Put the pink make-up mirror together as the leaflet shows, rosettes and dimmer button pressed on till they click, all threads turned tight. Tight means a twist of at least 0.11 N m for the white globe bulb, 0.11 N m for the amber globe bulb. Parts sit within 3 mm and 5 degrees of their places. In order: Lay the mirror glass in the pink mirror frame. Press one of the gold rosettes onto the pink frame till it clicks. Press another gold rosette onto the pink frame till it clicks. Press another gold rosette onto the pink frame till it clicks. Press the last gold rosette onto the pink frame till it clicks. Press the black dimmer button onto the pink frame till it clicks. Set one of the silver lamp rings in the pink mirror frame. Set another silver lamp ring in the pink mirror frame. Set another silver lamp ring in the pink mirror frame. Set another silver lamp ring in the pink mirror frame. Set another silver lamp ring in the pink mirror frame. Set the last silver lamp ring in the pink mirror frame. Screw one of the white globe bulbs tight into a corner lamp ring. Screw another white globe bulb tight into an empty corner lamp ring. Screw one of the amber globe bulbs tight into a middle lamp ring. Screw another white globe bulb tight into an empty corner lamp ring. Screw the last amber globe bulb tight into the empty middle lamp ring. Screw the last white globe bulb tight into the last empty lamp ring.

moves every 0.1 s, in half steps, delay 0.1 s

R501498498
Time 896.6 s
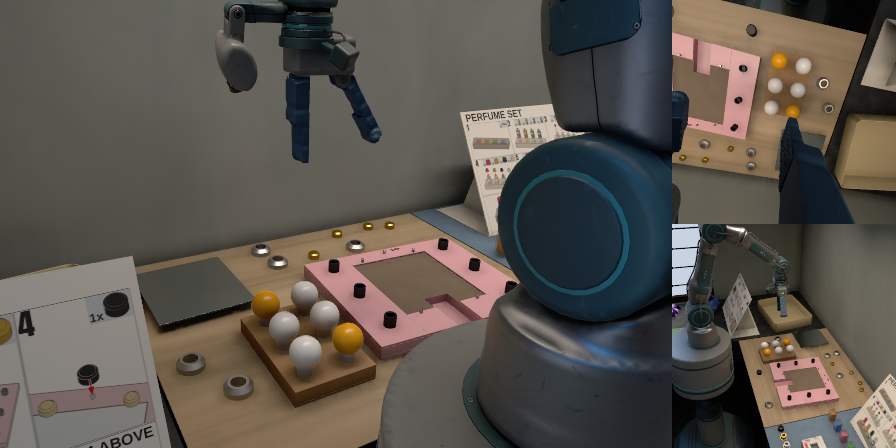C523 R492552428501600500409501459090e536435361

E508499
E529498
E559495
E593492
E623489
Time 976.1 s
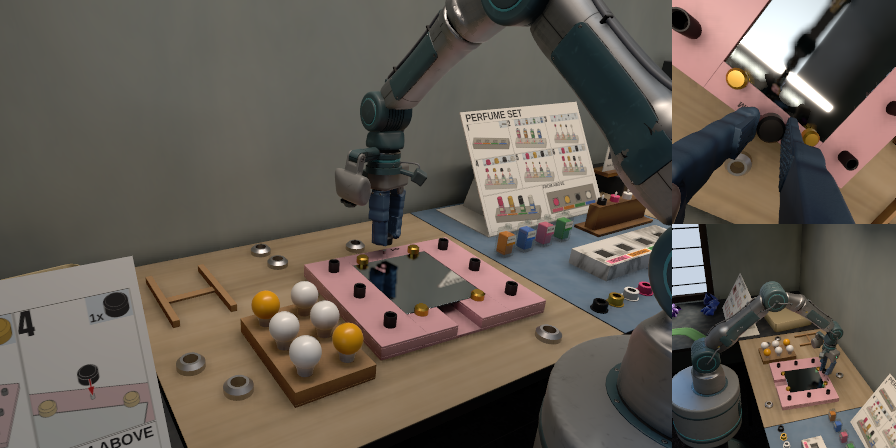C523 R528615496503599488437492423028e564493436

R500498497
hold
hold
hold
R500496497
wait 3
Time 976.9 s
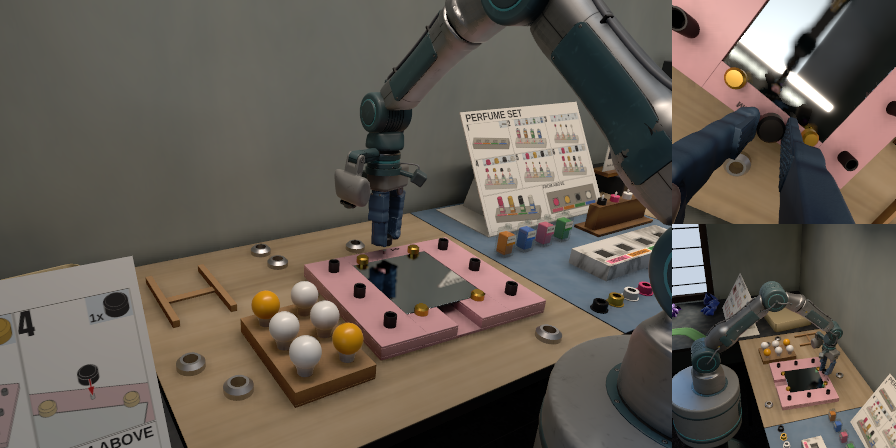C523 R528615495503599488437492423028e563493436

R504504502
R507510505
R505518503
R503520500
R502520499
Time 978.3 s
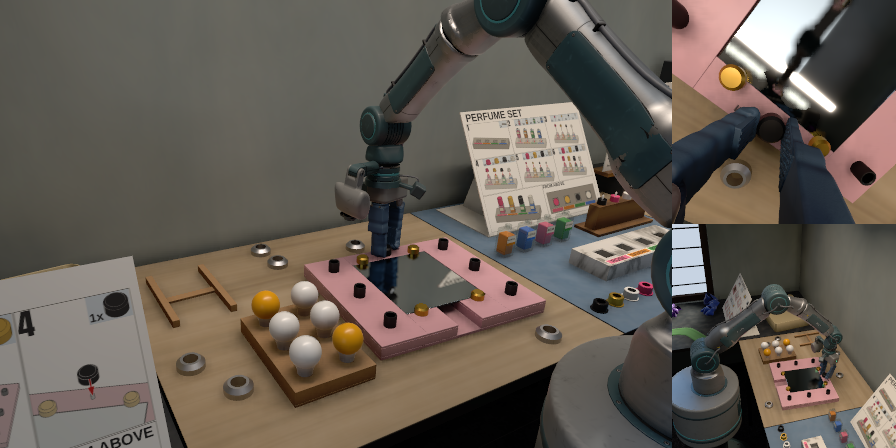C523 R528621496503599488437493423028e562497438

R503490497
hold
hold
R503490497500500500512
R502490496
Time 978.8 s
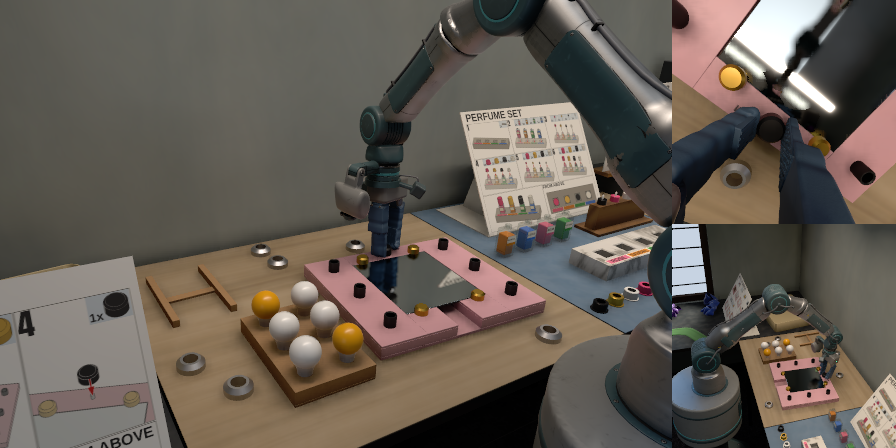C523 R528621496503599488437492423028e563497438

hold
hold
hold
hold
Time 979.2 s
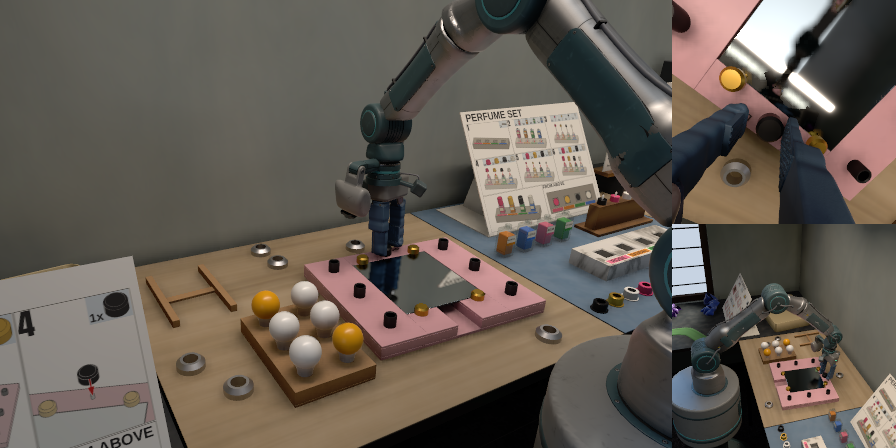C523 R529620496503599488437492423040e563496438

hold
hold
R497470503500500500517
R489446512501498502500
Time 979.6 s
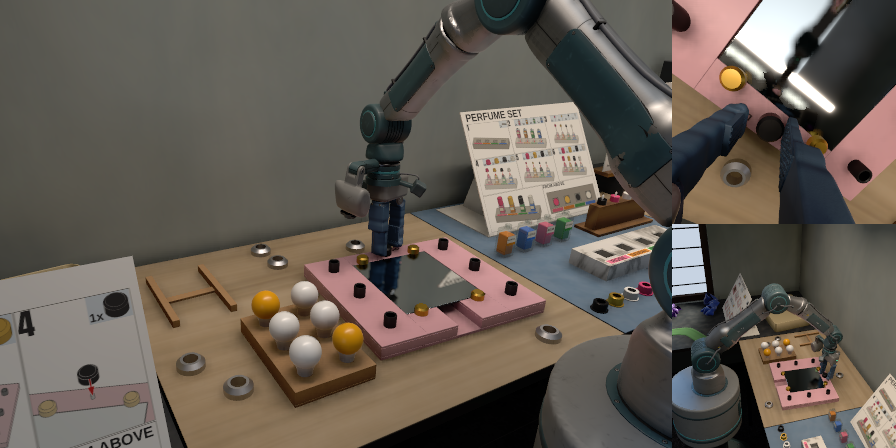C523 R528617497503599488437492423040e563496437

R465450542504498507500
R443478570506498511500
R436504580504500512500
R443514569506500511500
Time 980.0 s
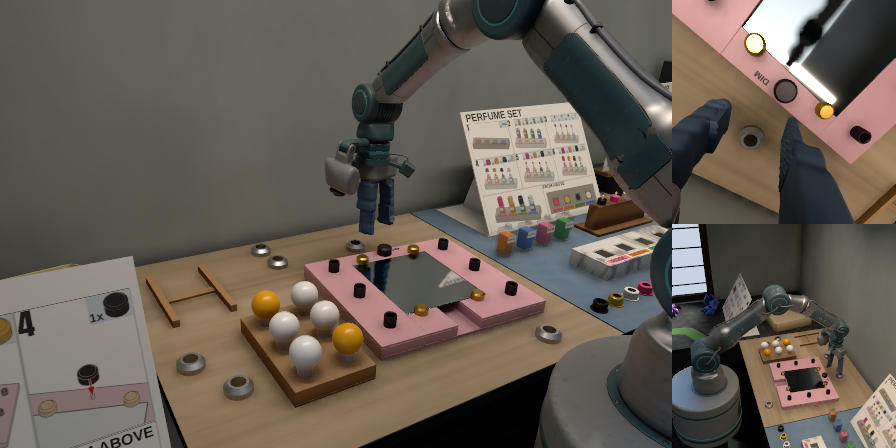C523 R517613510496600491438491422057e561501441

R466524541
R486530514
R498522501
R502508499
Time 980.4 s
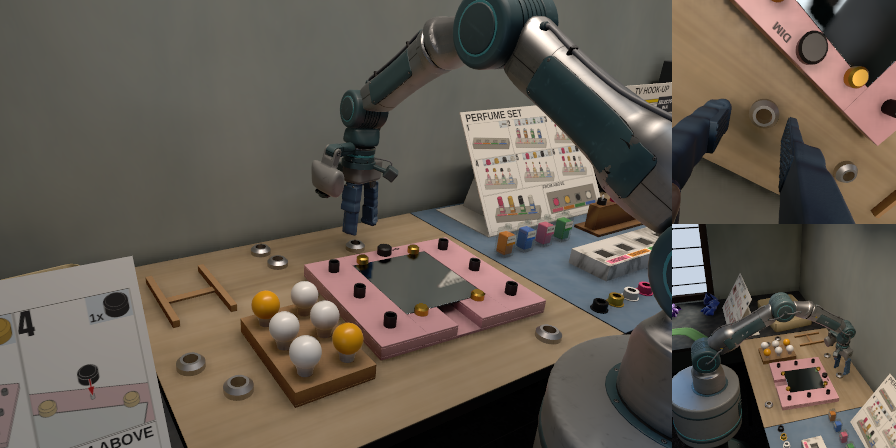C523 R514618514495600492438491422057e558508444

R502498499501500502500
hold
R502502499
R500522500
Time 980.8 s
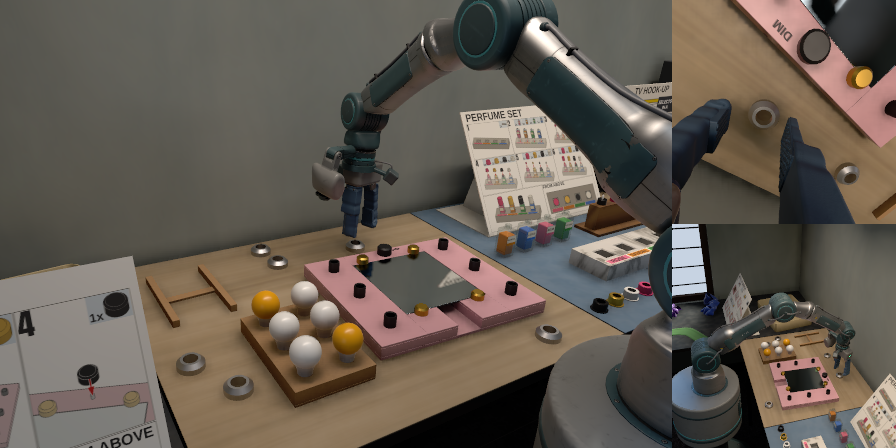C523 R514619514494600493438491422057e558508444

R498542501
R498548501
R499538498
R500518497
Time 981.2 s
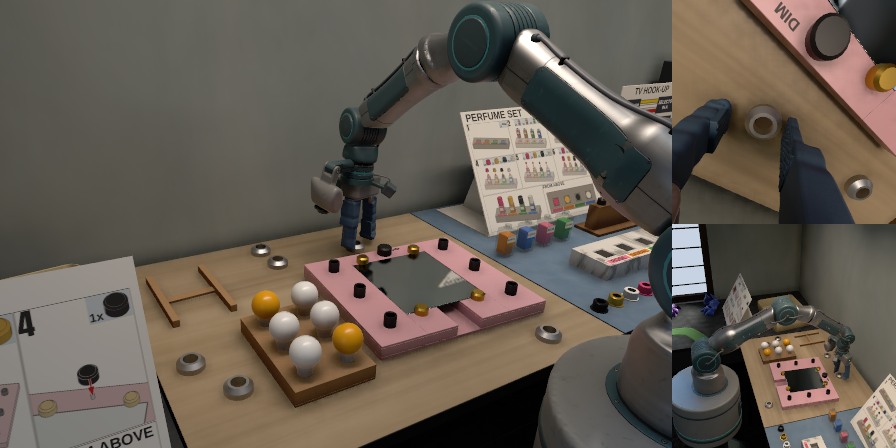C523 R514628514494600492438491422057e557514447

hold
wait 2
R502498499500500500460
R502498499500500500460
R502498499500500500460
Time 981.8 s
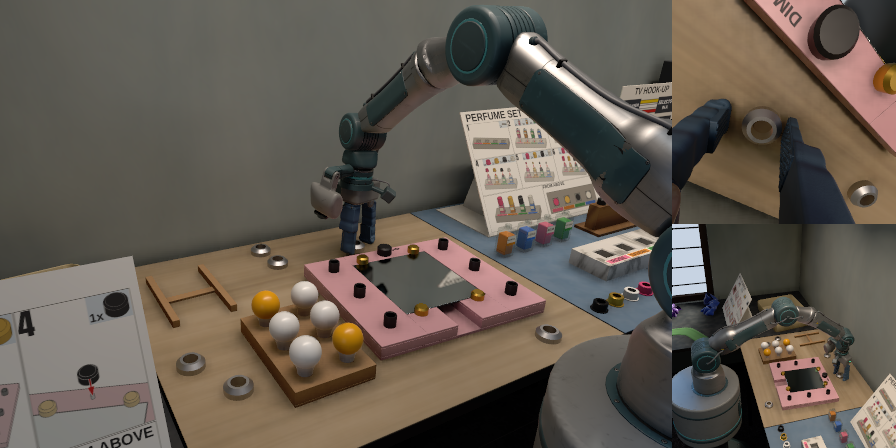C523 R514628514494600493438491422057e557514447

hold
R502498499500500500460
R502498499500500500490
R502498499501500502490
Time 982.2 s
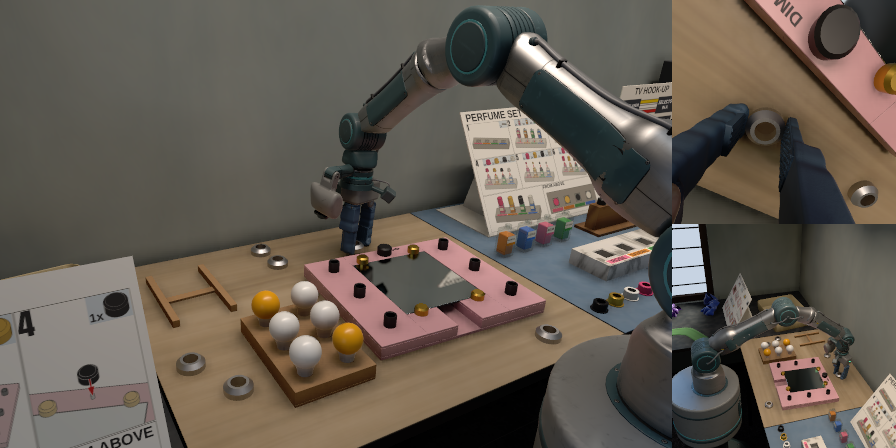C523 R514628514494600493438491422039e557514447

R502498499501500502490
hold
hold
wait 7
R502470499
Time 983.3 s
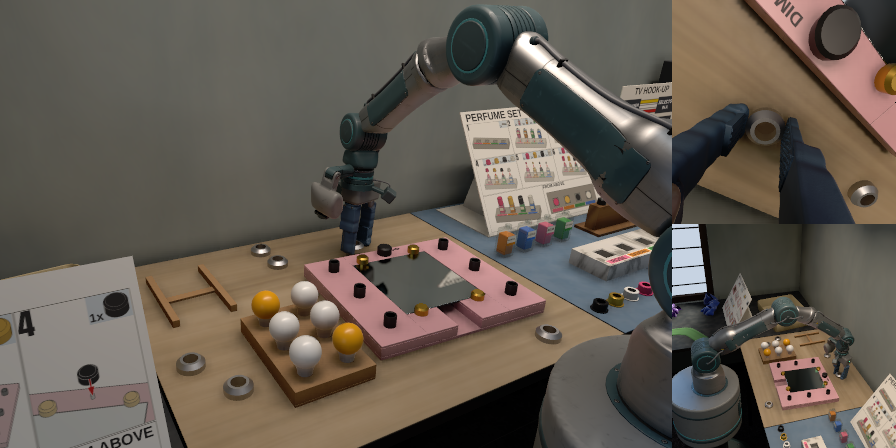C523 R514628514494600493438491422039e557514447

R509444498
R531434493
R558448486
R583462481
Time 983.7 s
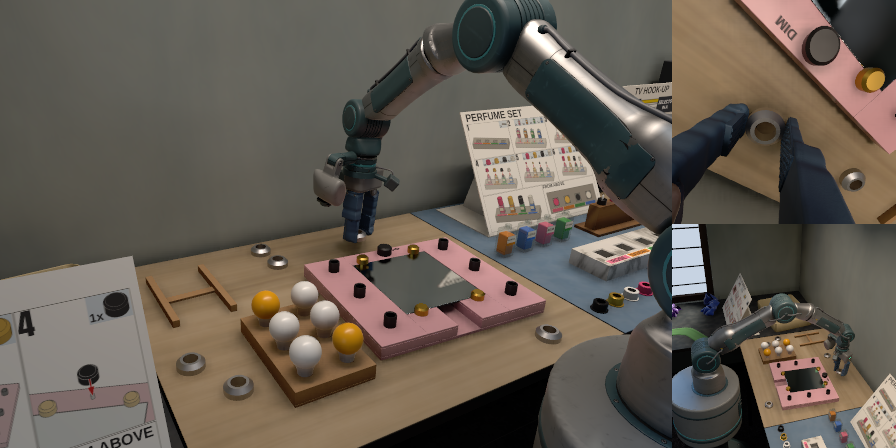C523 R517619513494600493438491422039e561505444

R598470477497502500500
R602476476
R602476476499502498500
R603476477
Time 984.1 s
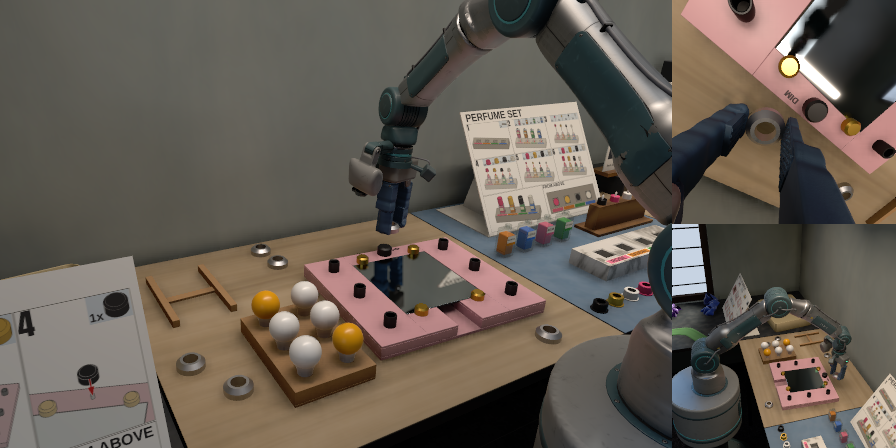C523 R539613508493599493438490422039e572493440

R602476475
R590484480
R571496482499502498500
R541512489
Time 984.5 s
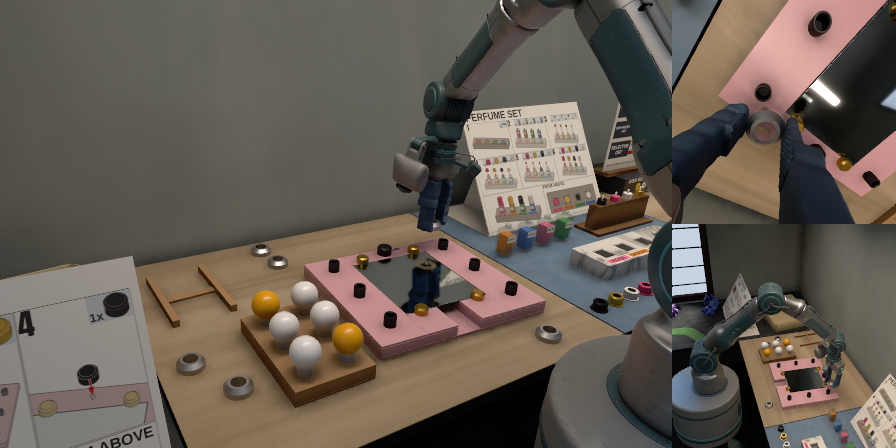C523 R556610505493599493437490423039e582486437

R516522494
R502520499
R499510498
hold
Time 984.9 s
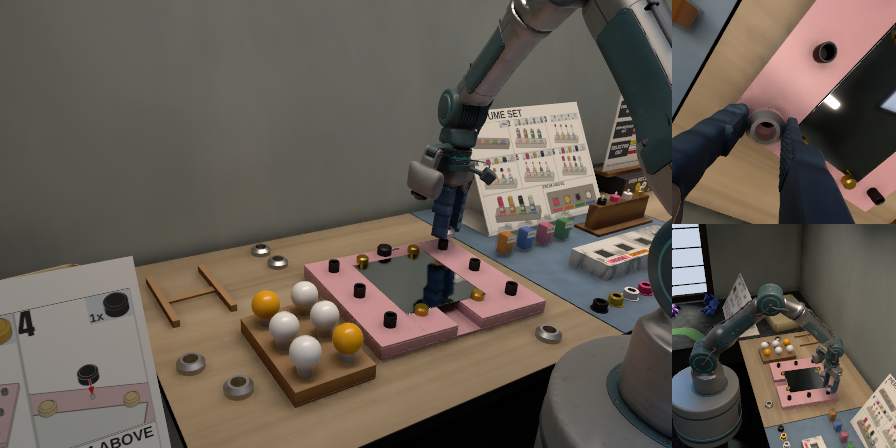C523 R559614504494599492437490423039e582488438

hold
hold
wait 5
R500500494
R499504493
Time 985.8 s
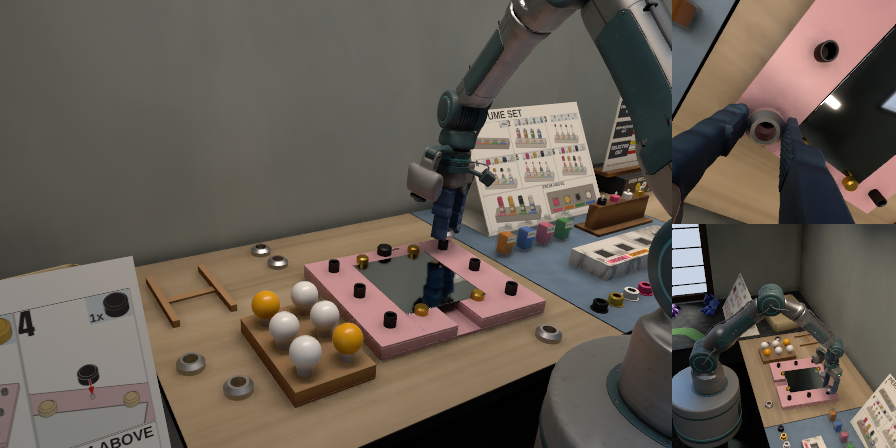C523 R559614504494599492437490423039e582488438

R499508493
R500512494
R500514497
R502514499
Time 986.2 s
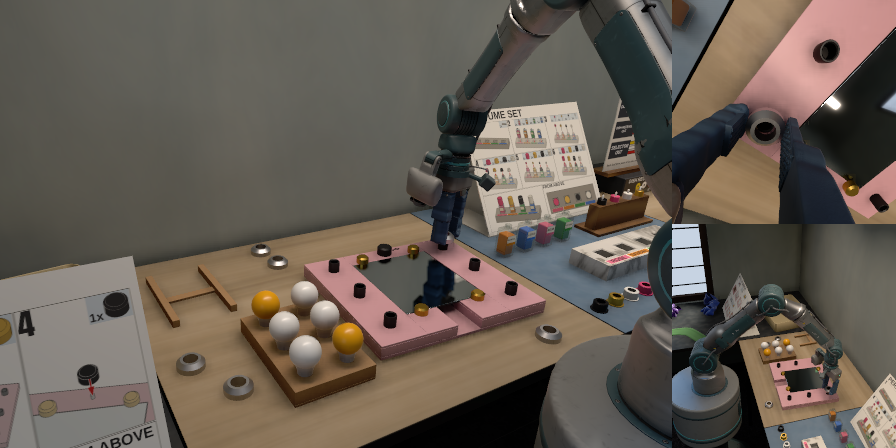C523 R559617503494600492437490423039e582489439

hold
R500502497
hold
hold
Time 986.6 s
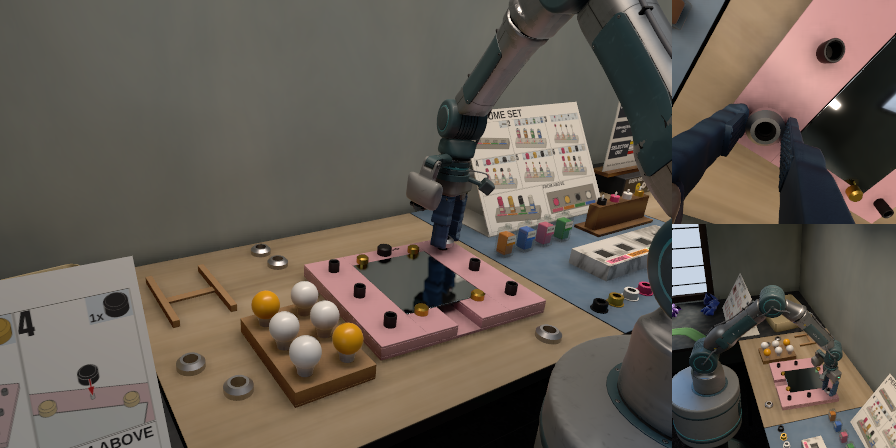C523 R559618503494599492437490423039e582489439

R499506498
R499512498
R500512497
R500506497502500499510
